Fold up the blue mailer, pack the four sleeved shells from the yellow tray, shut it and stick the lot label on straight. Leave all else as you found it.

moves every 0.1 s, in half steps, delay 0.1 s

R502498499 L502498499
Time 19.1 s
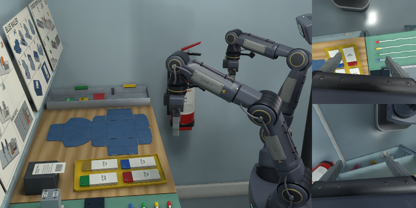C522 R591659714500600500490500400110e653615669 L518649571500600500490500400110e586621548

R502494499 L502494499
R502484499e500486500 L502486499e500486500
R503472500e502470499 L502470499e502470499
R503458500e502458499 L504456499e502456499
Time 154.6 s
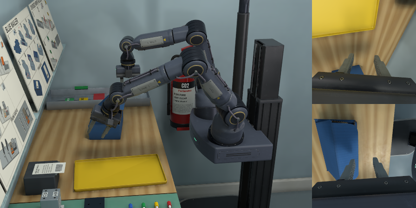C522 R467665707500600500599500512044e545593703 L438684635457586527410459489051e535601610

R453474498497506500500 L513498581517512469500
R441480495499508498500 L511496585517512467500
R436486496500508500500 L509496584517512467500
R441490495500508500500 L511500585517510469500
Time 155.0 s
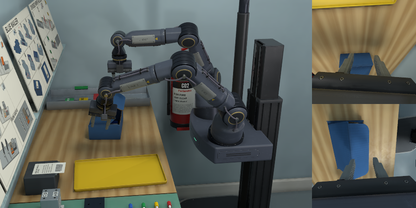C522 R455660706500600500600500507044e533598704 L440684654484590541401485494051e523608616

R446490496498508501500 L512506590515510473500
R452492497498506501500 L509518589512508480500
R460492498498504501500 L505530575507504489500
R473496498500504500500 L504528550
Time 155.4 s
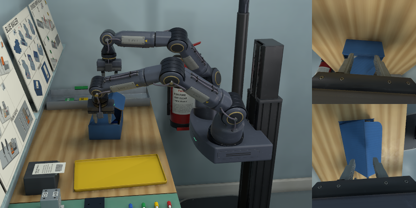C522 R444658705500600500600500502044e523603705 L441688671499587549400500499051e515615623

L504514525
R498498501 L502502506
hold
hold
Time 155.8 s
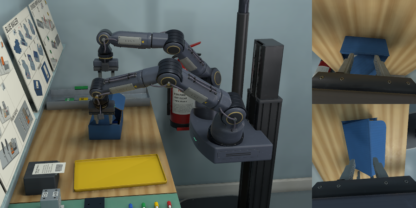C522 R442658705500600500600500501044e521604706 L441690674499587550400500499051e514615624

hold
hold
L502500499
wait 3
R520516500501500517518 L499508511
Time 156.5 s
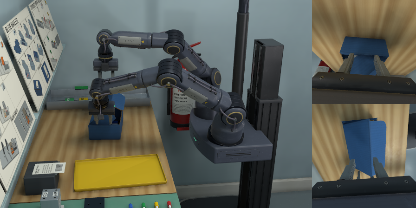C522 R442658705500600500600500501044e521604706 L441690674499587550400500499051e514615624

R538532501500500533500 L498520520
R553540500499498541500 L499522518
R551540504499498541500 L500518510500498500500
R548540503501500540500 L500516503
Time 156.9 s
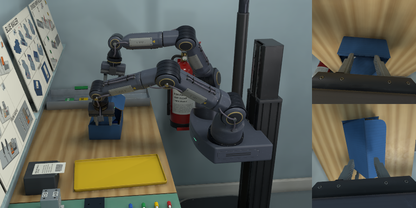C522 R449665705479598499598522502062e543596700 L441693676499587550400500499051e512618625

R542536502499500538500e591482490 L501514502
R522532503500500533500e558490496 L501508502
R500528503501500524500e522498496 L501508502
R488522501501502514500
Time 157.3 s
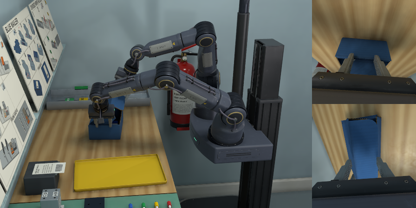C522 R456672706455589499589545502062e556594698 L440695677499587550400500498051e511618625

R490516500 L502510499
R496526501500500500500
R498536501
R497538502
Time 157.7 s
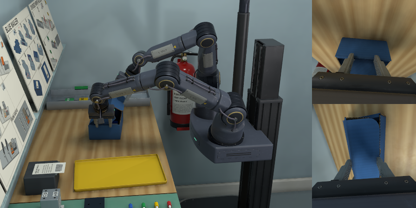C522 R454677705451587499587549502062e553595697 L440695677499586550400500498051e511618625

R491532502
R484526502
R481516502
R483512501
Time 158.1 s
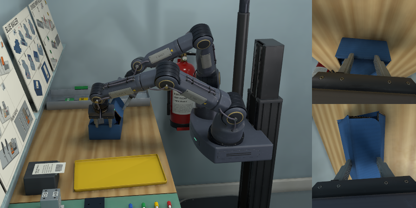C522 R452683706452587499587548502062e550596696 L440695677499586550400500498051e511618625

R486512501
R493518501
R498518501
R501512502
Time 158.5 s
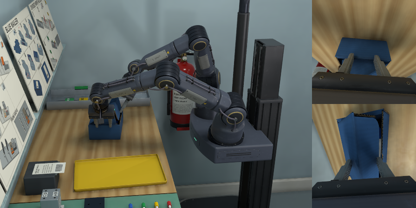C522 R449687705452588499588548502062e546598696 L440695677499586550400500498051e511618625

R501504502
hold
hold
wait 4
R504508499500500490500
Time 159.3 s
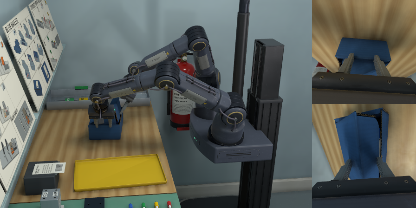C522 R449688705451587499587549502062e545598696 L440695677499586550400500498051e511618625

R507514499500500477500
R508514501501500472500
R512512503501500469500
R520512502499500470500
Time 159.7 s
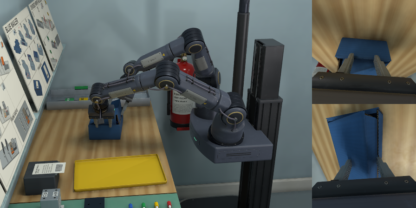C522 R451690705465594500594535502062e542600695 L440695677499586550400500498051e511618625

R521512501499500470500
R521512501501500472500
R521512501500500474500
R518510501500500480500
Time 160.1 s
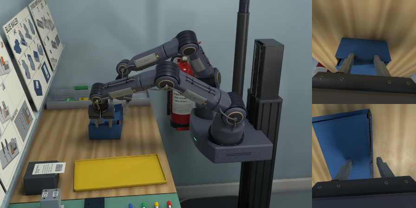C522 R454693705485599500599515502062e535603695 L440695677499586550400500498051e511618625

R512508503499500483500
R508510501501500484500
R506514501501500484500
hold
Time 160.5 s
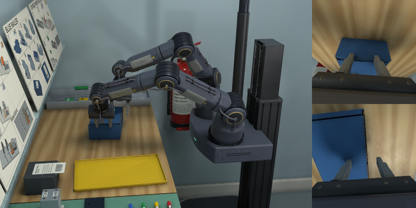C522 R457695705498600500600502502062e529606696 L440695677499586550400500498051e511618625

hold
hold
R501478502500500500472e501490512 L502486486497500500474
R500456503500502500500 L501464466
R495448509500510500500 L497456444495496509500
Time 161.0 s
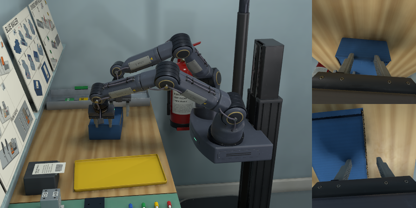C522 R456693705500600500600500502062e530605698 L440694675499587550400500498051e513617624

R489460516500518500500 L494470431491494517500
R483474523500524500500 L488486416487492525500
R481484525500526500500 L484498411484490528500
R482490526500528500500 L484504408482488532500
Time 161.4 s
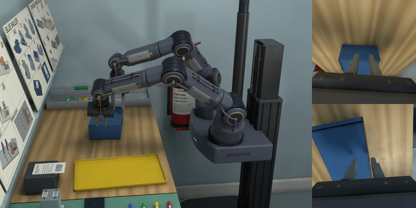C522 R454686708500600500600500491034e529604699 L439689662488589545401489495025e518612619

R482490526500528500500 L485504405482488532500
R481492525498528501500 L483502407482488532500
R481492525498528501500 L482500405482488532500
R481490528500528500500 L485500405482488532500
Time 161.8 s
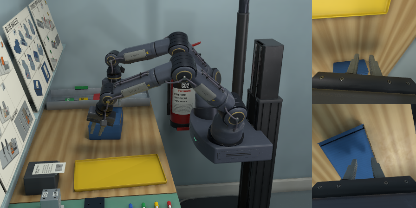C522 R450684714500600500595500469034e524606700 L434690640462588530407464489025e528605612

R482490526500528500500 L485500405482488532500
R482490526500528500500 L484500408483490531500
R482490526500528500500 L485498405482490532500
R482490526500528500500 L486498407482488532500
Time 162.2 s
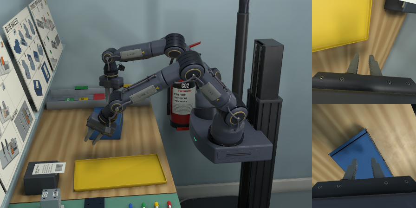C522 R445682719500600500587500450034e520608702 L431690620442580516419443488025e534604607

R482492526500528500500 L486498407485488532500
R481492528500528500500 L486498407485488532500
R483492523500524500500 L486496410483488531500
R489494516500516503500 L490496425485490527500
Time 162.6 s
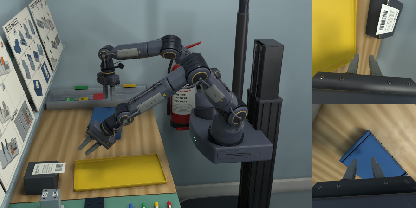C522 R442681723501600500577500436034e517610704 L428690603426568503433427489025e536606602

R498496507 L493496439489492521500
L494498446489494519500
L493496452489494516500
L498498471493496511500
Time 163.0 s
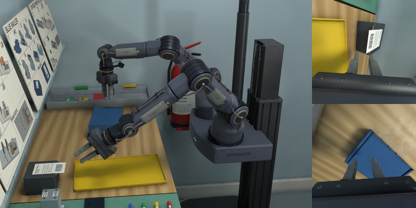C522 R440680725499600500572501431034e516610704 L426690587416553492447415493025e537610596

L501496492
hold
hold
hold
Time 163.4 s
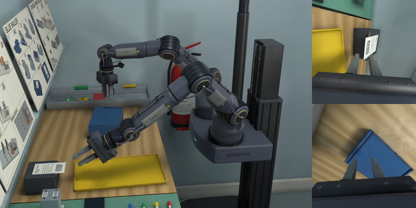C522 R440680725499600500572501431034e516610704 L425689585414550490450414495025e537611596

hold
hold
L500498503
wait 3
L492508499498500514500e494528476
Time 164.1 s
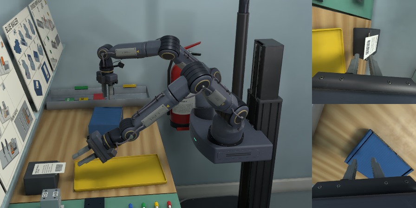C522 R440680725499600500572501431034e516610704 L425689585414550490450414495025e537611596

L481518495498500527500e489554460
L478522492498500530500e487562460
L476514496497500525500e484558469
L478508497498500517500e484542482
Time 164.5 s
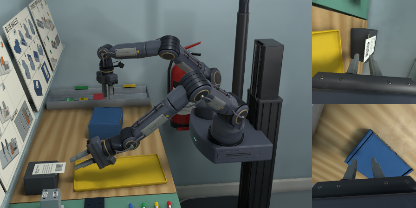C522 R440680725499600500572501431034e516610704 L421693584407536489464407496025e534621589

L479504499
L482500499
L480498500
L480498500
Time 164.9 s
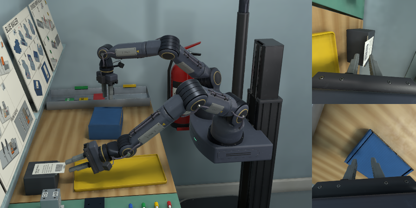C522 R440680725499600500572501431034e516610704 L417694583406531489469405496025e532625589

L481498502
L490498500
hold
hold
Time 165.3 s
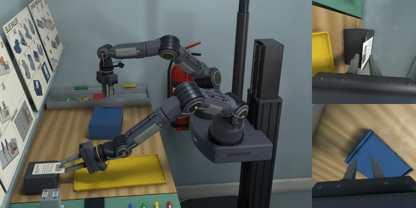C522 R440680725499600500572501431034e516610704 L413694583406531489469405496025e530627589

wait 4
R502498503
hold
hold
hold
L501496502500500500476
hold
hold
hold
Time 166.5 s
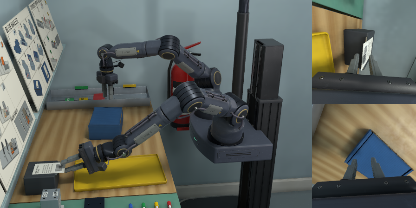C522 R440680725499600500572501431034e516610704 L413694582406531489469405496025e530627589

hold
hold
R500500503500504500500 L502500503
R495502504500512500500 L500490503
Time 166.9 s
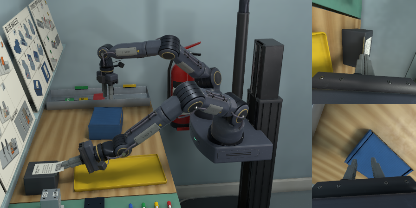C522 R440680725499600500572501431034e516610704 L413693582405530489470405496001e530626589

R494502505500516500500 L500478503
R494500505499518498500 L497464502
R495500504499518498500 L500454503
R496500505500518500500 L507452502
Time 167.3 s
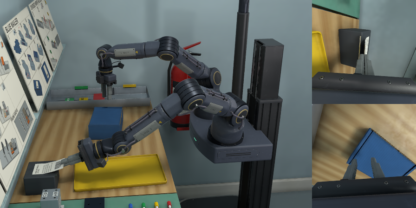C522 R439680726500600500565500424034e514612704 L412689582406531489469405496000e531624590

R496502505500518500500 L521448507
R494500505500518500500 L537444515
R494502505500518500500 L543448540500502500500
R494500505500518500500 L541466572
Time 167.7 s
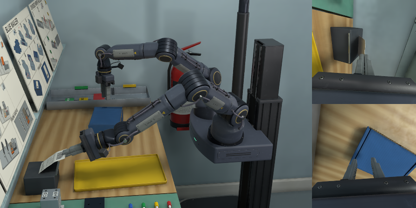C522 R438681726500600500554500416034e513613705 L416679584406531489469405496000e536615592

R494502505500518500500 L533486598500502500500e500456548
R494502505500518500500 L529494609498502501500
R495502504498518501500 L530498614500502500500
R495500504498518501500 L528496615500504500500
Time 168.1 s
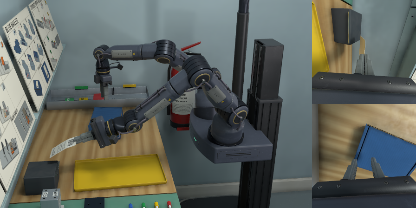C522 R436681727501600500541500409034e511616705 L424675604405531491469405497000e537603605

R495500506500518500500 L529498612
R494500505500518500500 L528498615e485480549
R494500505500518500500 L527498616500502500500
R495500504500518500500 L528500615500504500500
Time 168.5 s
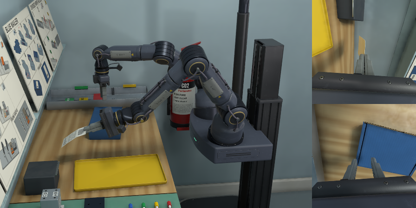C522 R435682727501600500531500405034e509617705 L429675624405531492469405497000e536599613

R495502504500518500500 L530498614
R495502504500518500500 L530496614500502500500
R494502505500518500500 L530498616500502500500e479496554
R494500505500518500500 L526500612500504500500
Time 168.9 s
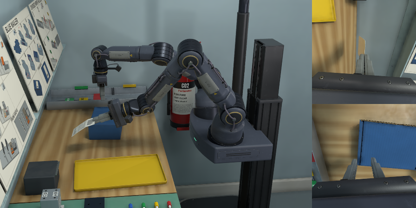C522 R433682728501600500518500402034e508618706 L435675648405531494469405498000e532596624

R494500502500520500500 L527500613
R494500502498520501500 L528496615
R497500502498514501500 L530496614500502500500
R500500503 L530498614500504500500e481510563
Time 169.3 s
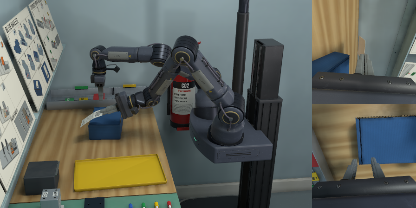C522 R431682729501600500505500400034e506620706 L440675671405531495469405498000e529596636

L529500612e481514563
L528498615e483514569
L524502603500502500500
L520514578
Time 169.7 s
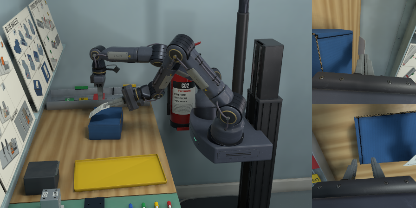C522 R431683729500600499502499400034e506620706 L446675694405531497469405499000e525598650

L511520547
L506510521500502503500
L504500505
hold
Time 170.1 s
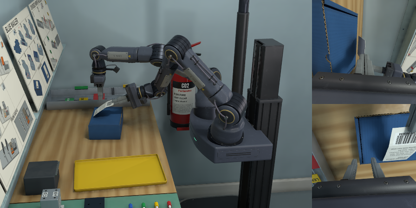C522 R431683729500600499502499400034e506620706 L448678705405531498469405500000e523601659

hold
hold
hold
R503498498 L502498496
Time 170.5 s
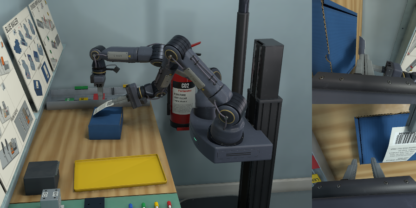C522 R431683729500600499502499400034e506620706 L448678705405530498470405500000e523601658

hold
hold
hold
hold
Le484514479
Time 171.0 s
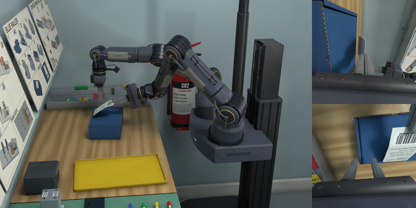C522 R431683729500600499502499400034e506620706 L448678705405530498470405500000e523601658

Le469526463
L502500499e463534455
L501500502500500500500e465534459
Le464540457
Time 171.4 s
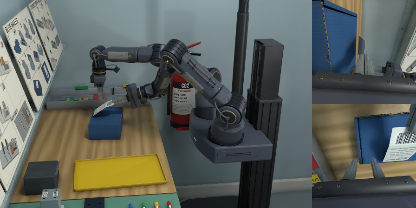C522 R431683729500600499502499400034e506620706 L448678705405531498469405499000e518605652

R502498499 Le467540460
R501500484 L501506502e474534477
R499502470 L502518503500500500500e482526496
R499504460 L505526504
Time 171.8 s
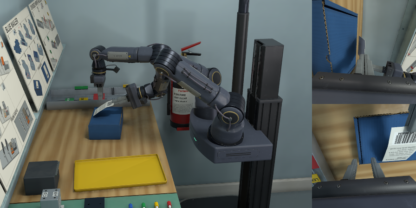C522 R431683728500600499502499400034e506620706 L448678705405531498469405500000e512612645

R498506461 L508530501
R498506461 L511526501
R498504461 L511520501
R498504458501500502500 L510516500
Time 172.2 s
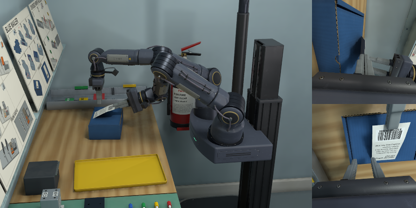C522 R430684720501600500502500400034e507622703 L449684706405531498469405499000e510616647

R498504461 L510518500
R498506461 L510520500
R499510466 L508520501
R501516472e495524486 L507518499
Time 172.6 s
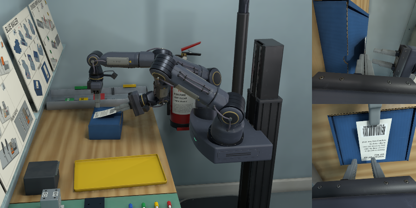C522 R430685712500600500502500400034e507625701 L451688706405531498469405499000e508618649

R500520477e495530484 L506514501
R501524482e495530484 L503508500
R501522489e497520490
R504514495e495514494
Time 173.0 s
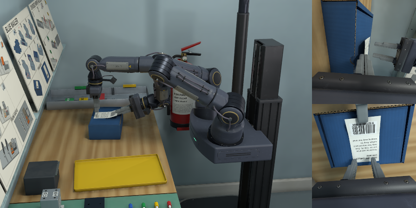C522 R429690706500600500502500400034e507629697 L452692706405531498469405499000e507620650

Re497506500
hold
hold
hold
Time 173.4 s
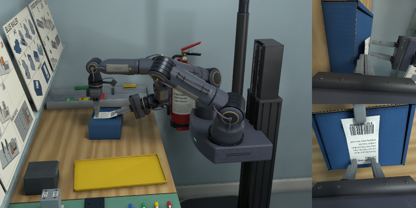C522 R429692706500600500502500400034e507631696 L452692706405531498469405499000e507620650

R502500499500484500500
R502502499500470500500
R502504499500462500500
R502504499500462500500
